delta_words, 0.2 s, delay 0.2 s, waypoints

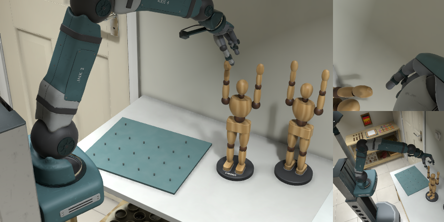R 206 762 1505, 44 89 -14, 32 -1 95, 35, tips 15 12 124, 15 81 125, 7 43 75. Camera 1194, 0 54 84, 100 0 0

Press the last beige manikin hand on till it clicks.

R left 18 up 2 away 8 tipnear 1 ccw 4 tipright 2 open 1t500500500i500500500m500500500
